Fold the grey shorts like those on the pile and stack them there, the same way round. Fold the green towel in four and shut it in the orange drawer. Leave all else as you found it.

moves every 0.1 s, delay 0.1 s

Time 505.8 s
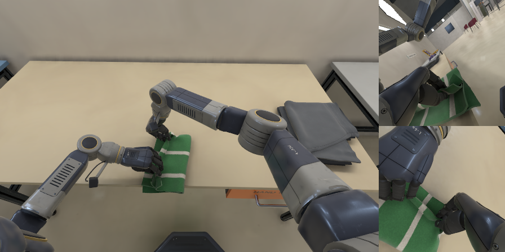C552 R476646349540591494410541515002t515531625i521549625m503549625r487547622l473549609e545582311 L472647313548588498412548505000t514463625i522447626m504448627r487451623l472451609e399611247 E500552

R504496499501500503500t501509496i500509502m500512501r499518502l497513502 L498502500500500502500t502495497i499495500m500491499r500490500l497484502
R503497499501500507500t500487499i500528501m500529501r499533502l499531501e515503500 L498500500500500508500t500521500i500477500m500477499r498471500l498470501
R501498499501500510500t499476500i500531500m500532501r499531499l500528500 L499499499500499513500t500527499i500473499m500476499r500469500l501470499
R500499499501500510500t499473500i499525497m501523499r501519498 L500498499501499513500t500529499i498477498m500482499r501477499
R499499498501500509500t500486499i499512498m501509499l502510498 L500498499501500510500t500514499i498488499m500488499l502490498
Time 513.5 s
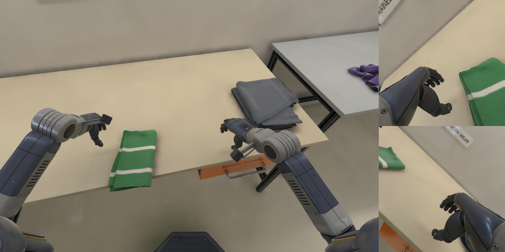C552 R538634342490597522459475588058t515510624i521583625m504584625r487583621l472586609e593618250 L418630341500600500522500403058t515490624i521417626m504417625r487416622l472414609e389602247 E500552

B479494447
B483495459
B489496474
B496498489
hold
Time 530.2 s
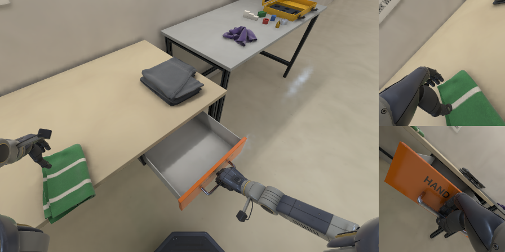C552 R535683317478594524434467567000t515540624i521552624m505551625r488554621l473555609e612602245 L378631320501600499555499416064t515493624i521414626m504414625r487413622l472410609e394602223 E500552

L496508512497500498500
L496509514497500498500
L496511515497499497500
L496511514496499497500
L496512513495500497500
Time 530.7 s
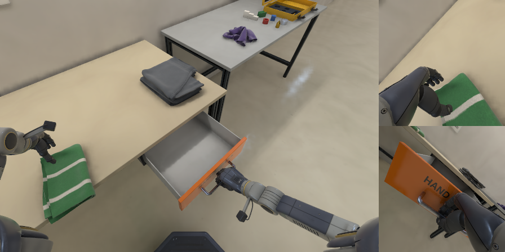C552 R535683317478594524434467567000t515540624i521552624m505551625r488554621l473555609e612602244 L376636327505600493555491417065t515494624i521413626m504413625r487412622l472410609e390601232 E500552

L497513512495500497500
L498516508496500497500
Ri499489495 L499517503497500498500e499499509
L500516500498499499500
L500514499
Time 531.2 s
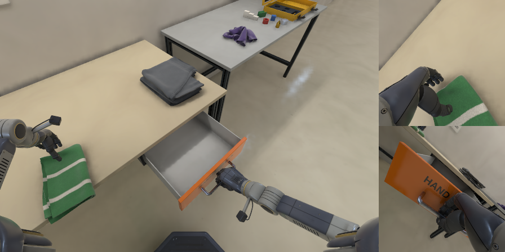C552 R535683317478594524434467567000t515540624i521552624m505551625r488554621l473555609e613602244 L374645332511598484554480418065t515494624i521413626m504413625r487412622l472410609e388599241 E500552

L501510499
Rr501494496 L501506499
hold
L501500499
Rr500495497
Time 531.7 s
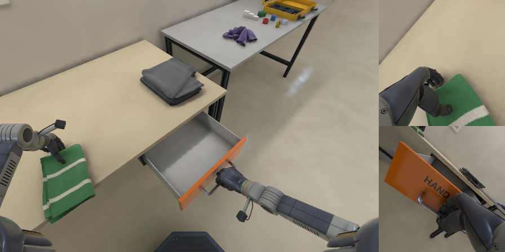C552 R535683317478594524434467567000t516540624i522552624m505551625r488554621l473555609e613602244 L374650332511598483555480419066t515494624i521413626m504413625r487412622l472410609e389601241 E500552

hold
Lt500495500i500503500m500504500r500504500l500503500
L501500498501500501500t500494500i500504500m500505500r500505500l500504500
L502501497502500501500i500504500m500505500l500504500
L503501496501500500500t500495500i500504500m500505500r500505500l500505500
L503501496499500499500t500495500i500504500m500505500r500505500l500505500
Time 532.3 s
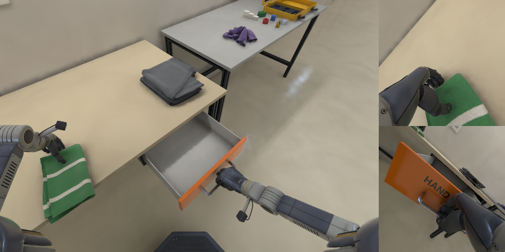C552 R535683317478594524434467567000t516540624i522552624m505551625r487554620l473555609e612602244 L374650332510598485555482419058t515490624i521416626m504417625r487417622l472414609e390602240 E500552

L502501496498500499500t500496500i500505500m500505500r500505500l500505500
L502501496498500499500t500496500i500505500m500505500r500505500l500505500
L503501496497501498500t500496500i500505500m500505500r500505500l500505500
L503501496497501498500t500496500i500505500m500505500r500505500l500505500
L502501497497500498500t500496500i500505500m500506500r500506500l500505500
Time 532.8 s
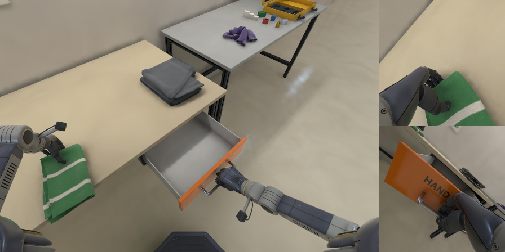C552 R535683317478594524434467567000t516540624i522552624m505551625r487554620l473555609e612602244 L375651331512598482554478419045t515484624i521422626m504425626r487424622l472423609e390601240 E500552

L502501497497500498500t500496500i500506500m500506500r500506500l500505500
L503501496497500498500t500496500i500505500m500506500r500506500l500505500
L503501496496500498500t500496500i500505500m500506500r500506500l500505500
Rm500499499 L502500496495500497500t500495500i500505500m500506500r500506500l500505500
L502500497495500497500t500495500i500505500m500506499r500506500l500505500
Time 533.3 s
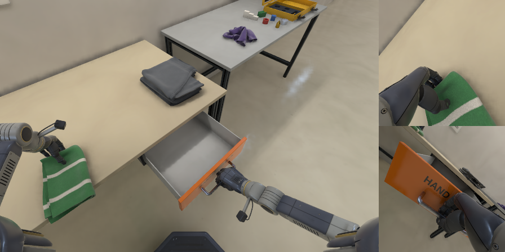C552 R535683317478594524434467567000t516540624i522552624m505551625r487554620l473555609e612602244 L376651329516596477554472420033t515479624i521430625m504433626r487433622l472431609e389600242 E500552

L502501497495500497500t500495500i500505500m500506499r500506499l500505500
L502501497494500496500t500494500i500505500m500506500r500506499l500505500
L502500497493500495500t501494500i500505500m500505500r500506500l500506500
L502500497493500495500t501493500i500505500m500505500r500505500l500506500
L502500497494500496500t500493500i500505500m500506500r500505500l501506500
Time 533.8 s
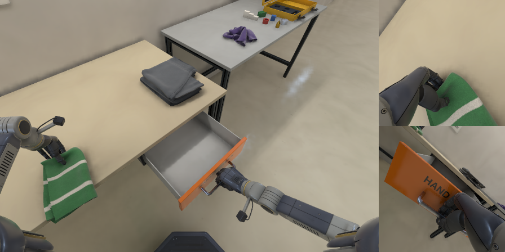C552 R535683317478594524434467567000t516540624i522552624m505551624r487554620l473555609e612602244 L377651328523591467551460424020t515474625i521438625m504441626r487442622l472439609e387598247 E500552

L502499497t500492500i500505500m500506500r500506500l501506500
L502498497499500499500t500491499i500506500m500506499r500505500l500506500
L501498497t501494499i500506500m500507499r501506500l500506500
Rr501494497 L501499498i500507500m500507499l500505500
Li500508499r500503500
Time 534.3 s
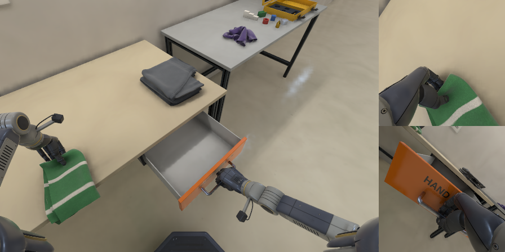C552 R535683317478594524434467567000t516540624i522552624m505551624r487554620l473555609e612602244 L378650327527588461549453427010t514471626i521444626m504447626r487450622l472448610e386596249 E500552

Li500508498m500505499
Lt502479495i499509497m500505497
Lt503467489i498512495m501508495
Lt505458483i498517492m501511494
hold
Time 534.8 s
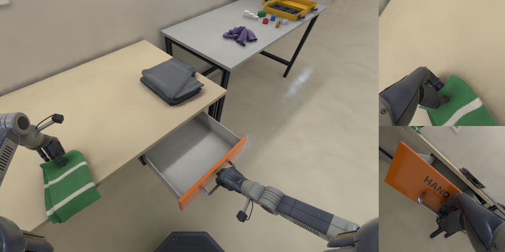C552 R535683317478594524434467567000t516540624i522552624m505551624r487554620l473555609e612602244 L378651326527588461549453427006t514471626i521450626m504450626r487453622l472451609e386596249 E500552

hold
Li499518492m503512494
Lt506461483
hold
hold
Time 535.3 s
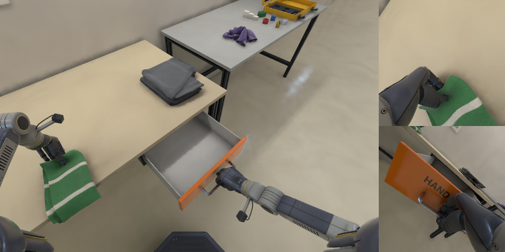C552 R535683317478594524434467567000t516540624i522552624m505551624r487554620l473555609e612602244 L378650326527588461549453427004t514469626i522450626m504449627r487453622l472451609e386596249 E500552

L500496499501500501500m500513493e497496498
L501492498502500502500
L502487498503501502500
L502483497504501503500
L502478496505501503500
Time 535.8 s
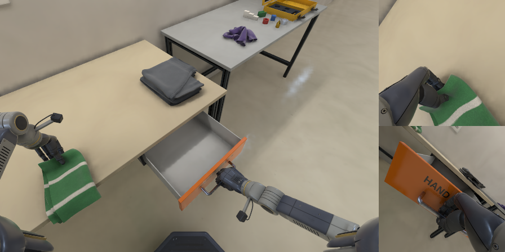C552 R535683317478594524434467567000t516540624i522552624m505551624r487554620l473555609e613602244 L378648326525589463550455426004t515468626i522450626m504449627r487453622l472451609e386595247 E500552

L503475496506501503500
Rl500494498 L504474496506501504500
L504475495505502504500
L505475494505503503500e497494489
Rl501494498 L506475493506503503500i497519491e498495488
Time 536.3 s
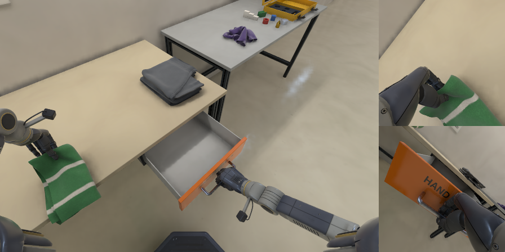C552 R535683317478594524434467567000t515540624i522551624m505551624r487554620l472555609e613602244 L380635325517595473551468420004t515468626i522450626m504449627r487453622l472451609e385595241 E500552

L507476492506503503500e499498488
L508477491505503503500e499498489
L507479491504503503500e500498490
L506483493504502502500e500498492
L505488494503502501500
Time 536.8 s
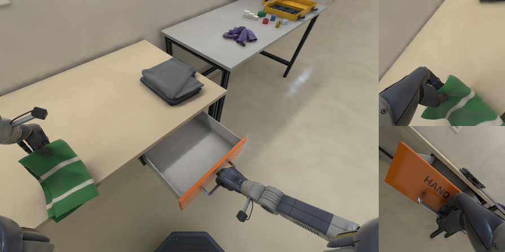C552 R535684317478595524433467567000t516540624i522551624m505551624r487554620l472555609e613602245 L383623321510598482547479414003t515467626i521449626m504449627r487453622l472451609e384593234 E500552

L504491496502501501500
L502495498
hold
hold
hold
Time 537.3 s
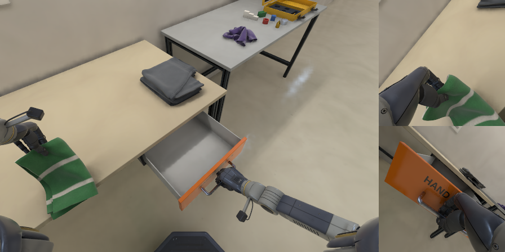C552 R535684317478594524433467567000t515540624i522551624m505551624r488554620l472555609e613602245 L384619320508599485546483413003t515467625i521449626m504448628r487453622l472451609e384593232 E500552

hold
Rl502494498
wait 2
Rl501495498 L502495498500501500500
L502492497501501500500
L503488496502502501500
L505484495502503501500
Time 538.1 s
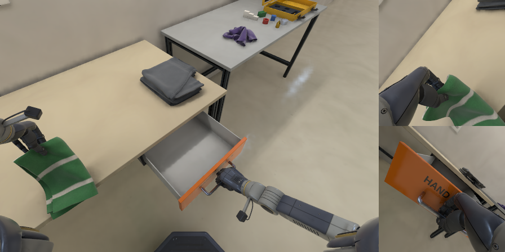C552 R535684317478595524434467567000t516540624i522551624m505551624r487554620l473555609e613602244 L384617320508599485545484412003t515467625i521449626m504448628r487453622l472451609e384592232 E500552

L507480494503504501500
L508476493503504501500
L511473490504505502500e496490495
L515471488505507502500e497491492
L520473486505508502500e499495491
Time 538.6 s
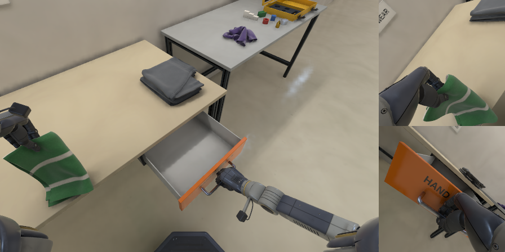C552 R535683317478595524434467567000t516540624i522551624m505551624r487554620l473555609e613602245 L389604316503600491538491408003t515467625i521448626m504448628r487453622l472451609e383589229 E500552

L524478486505510502500e501499491
L529484489504512501500e501501496
L534489494503513500500e499501501
Ri498489495 L536493500502512500500
L536494503502511500500
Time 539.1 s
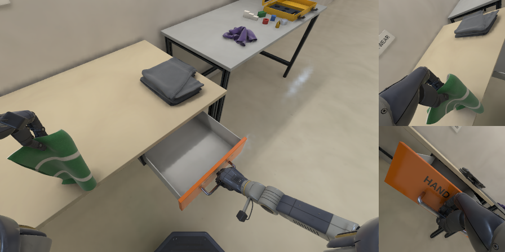C552 R535684317478594524434467567000t516540624i522551624m505551624r487554620l473555609e613602245 L404595312500600499518499402003t516467625i521448626m504448628r487453622l472451609e383588227 E500552

Rt503526487 L536495504502510500500
Rm499500500 L536496505502509499500
Ri499490496 L536497506501508499500e495493524
L536497506501508500500e494491526
Rm500499500 L537497507502509500500e496492529
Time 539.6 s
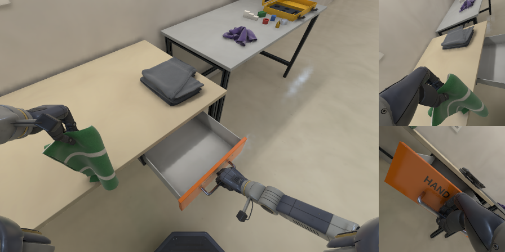C552 R535684317478595524434467567000t516540623i521552624m504551624r487554620l473555609e613602245 L424594316500600502500502400003t516466625i521448626m504448628r487453622l472451609e381586238 E500552

Rt502526488 L536497508502509500500
L535498509502509500500
Ri499489495 L535499509502509500500
L536500509502509499500
Rl500495499 L535500509501508499500
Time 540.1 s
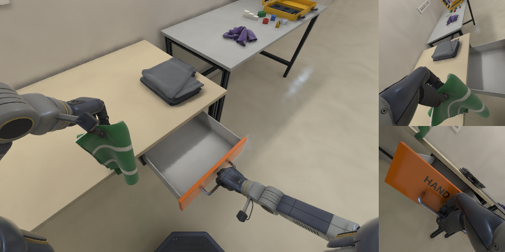C552 R535683317478594524434467567000t515540623i521552624m504551625r487554620l473555609e613602245 L444593321500600505483505402003t517466625i521448626m504448628r487453622l472451609e380582255 E500552

L534501510501508500500e508492533
L534503511501508500500e510493532
L535504511501508499500e513497531
Rl501494498 L535504510501508499500e515499530
L533504511501507499500e516499528
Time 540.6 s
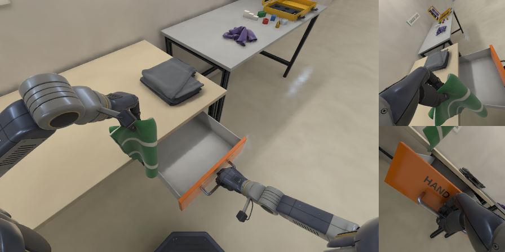C552 R535684317478594524434467567000t515540624i522551624m504550625r487554620l472555609e612602244 L463595328502600506468506406003t517466625i521447626m504449628r487453622l472451609e385579274 E500552

L533505512501507499500e517500526
L533506512502507500500e518500525
L533507513502508500500e519501523
L532508513501508499500e519502520
L531508514501508499500e519502518
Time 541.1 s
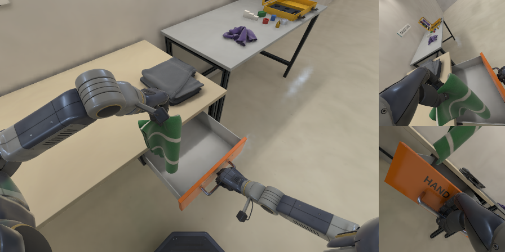C552 R535683317478594524434467567000t515540624i522551624m504550625r488554620l472555609e612602244 L481599335504600507454508411003t518466625i521447626m504449628r487453622l472451609e395579289 E500552

L531508515501508499500e519502517
L530509516501508499500
L529509517502508499500
L528510518502509499500
L527511519501507500500
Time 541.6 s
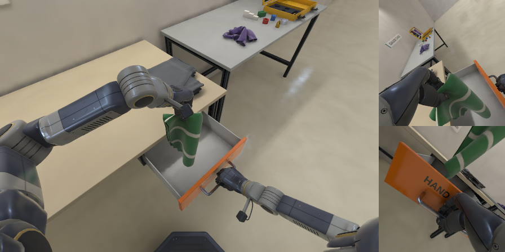C552 R535684317478594524434467567000t515540624i522551624m504550625r488554620l472555609e612602244 L498604345506600508441510420003t518466625i521447626m504449627r487453622l472451609e406580299 E500552

L526513520501504500500
L525514520501503499500e521501511
L524516519500503499500e520500510
L523517519500503500500
L522518519501504500500
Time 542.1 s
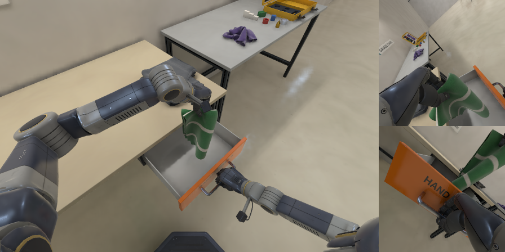C552 R534684317477594524434467567000t515540624i522551624m504550625r488554620l472555609e612602244 L512613357506600507435510425003t519466625i521447626m504449627r487453622l472451609e418580305 E500552

L521519518501504499500
Rm501499499 L519520517500503499500
L516518515501502499500
L513516513501502499500
L511513510501502500500
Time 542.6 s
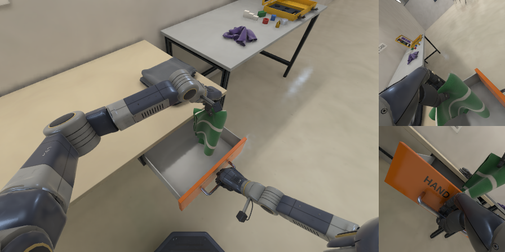C552 R534684317477594524434467567000t516540624i522551624m505550624r488554620l472555609e612602244 L523624367507599507430510429003t519466625i521447626m504449627r487453622l472451609e430583309 E500552

L508510508
Rt501527487 L505507505500501500500
L504505503
hold
hold
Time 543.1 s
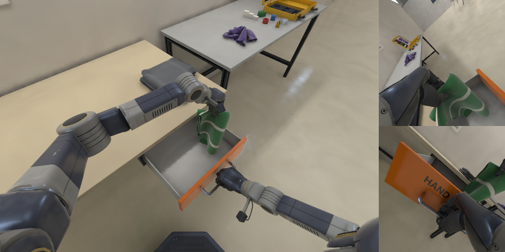C552 R534684317477594524434467567000t515540623i522551624m505550624r488554620l472555609e612602244 L527629371507600507429510431003t519466625i521447626m504449627r487453622l472451609e437584310 E500552

hold
hold
hold
L498498499
hold
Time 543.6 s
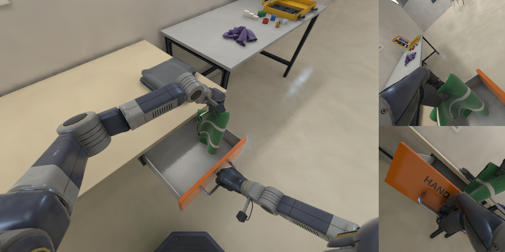C552 R534684317477594524434467567000t515540623i522551624m505550624r488554620l472555609e612602244 L527629371507599507429510431003t519466625i521447626m504449627r487453622l472451609e437584310 E500552

hold
L500499498
hold
Rm499500500
hold
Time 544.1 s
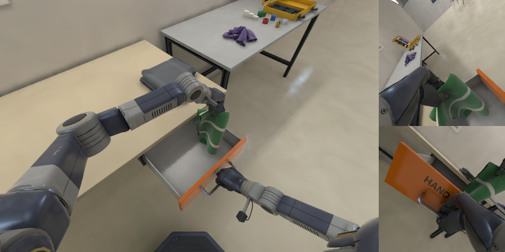C552 R534684317477594524434467567000t515540623i522551624m504551624r488554620l472555609e612602244 L527629370507599507429510431003t519466625i521447626m504449627r487453622l472451609e436584310 E500552

hold
hold
Rm501499499
hold
Rm500499500
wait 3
L501499501
L504499503
L508500506501501499500
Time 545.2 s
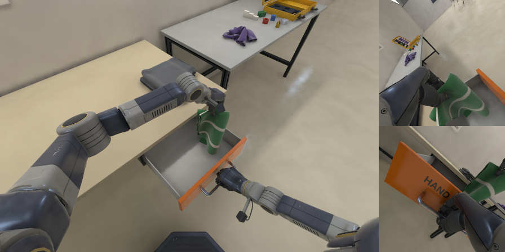C552 R534684317477594524434467567000t515540624i522551624m504550625r488554620l472555609e612602244 L527629371507600507429510431003t519466625i521447626m504449627r487453622l472451609e437584310 E500552

L510501509
L512502510501500499500
L512504509e515496503
L510507508502500499500
L507510506502500498500
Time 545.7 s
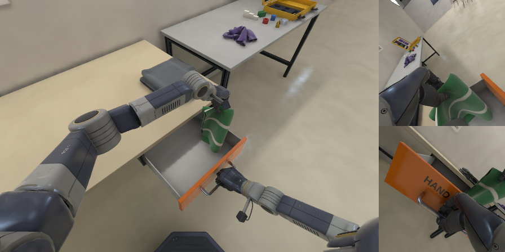C552 R534683317477594524434467567000t515540623i522551624m504550625r488554620l472555609e612602244 L533630376508599508428511431003t519466625i521447626m504449627r487453622l472451609e444582311 E500552

L501513500502500498500
Rr501495498 L496514495502500498500
L492513492502500497500
L490511489502500498500
L488508488502500499500
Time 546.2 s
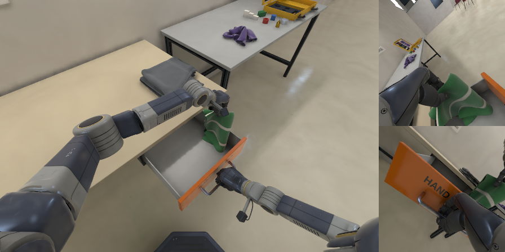C552 R534683317477594524434467567000t515540623i522551624m504550625r488554620l472555609e612602244 L533637376512599511429517432002t519466625i521447627m504449627r487453622l472451609e443587309 E500552

L488506487502500499500
L487505487501500498500
L487505487e484507492
L488506487501500499500e485506492
L489507488
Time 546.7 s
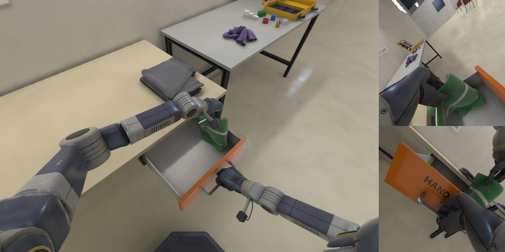C552 R534683317478594524434467567000t515540624i522551624m504550625r488554621l472555609e612602244 L527642370515598514429520432002t519465625i521447627m504449627r487453622l472451609e434593304 E500552

L489509488501500499500
L489509489
L489510489
L489511489501500499500
L490511489
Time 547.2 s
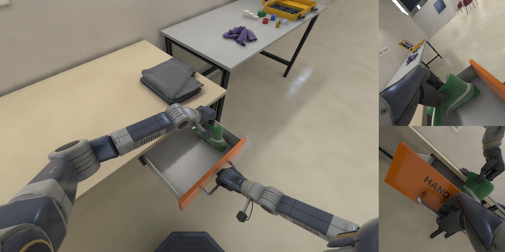C552 R534684317477594524434467567000t515540624i522551624m504550625r488554621l472555609e612602244 L521647364516597516430522432002t519465625i521447627m504449627r487453622l472451609e427599298 E500552

L490511490
L490511490501500499500
Rm501499499 L490512491
L491512490
Rm500499499 L491512491501501500500
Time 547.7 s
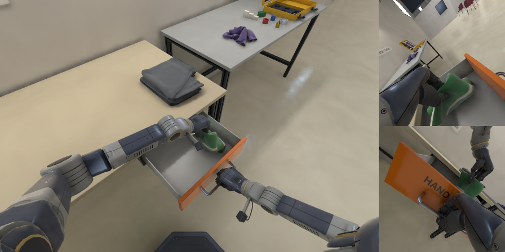C552 R534684317478594524434467567000t515540624i522551624m504550625r488554621l472555609e612602244 L516654359518597517431525432002t519465625i521446627m504449627r487453622l472451609e422605291 E500552

L491513492501500499500
L491514491501500499500
L492513492e494505491
L493511493501500499500e495503493
L495509494
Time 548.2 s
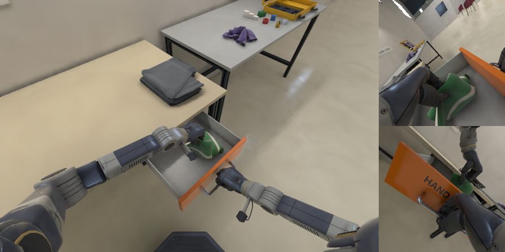C552 R535684317478594524434467567000t515540623i522551624m504550624r488554621l472555609e612602244 L511661355519596519430527433002t519465625i521446627m504449627r487453622l472451609e419609284 E500552

L497506495
L498503498
hold
hold
hold
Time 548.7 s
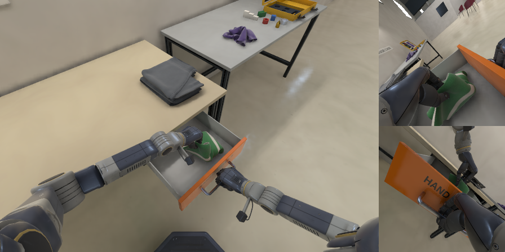C552 R535684317478594524434467567000t515540624i522551624m504550624r488554621l472555609e612602244 L509665354520596519431527433002t519465625i521446627m504449627r487453622l472451609e418610282 E500552

hold
L500496499
L501493500
L502490502500500501500
L504487503499500502500
L504482503
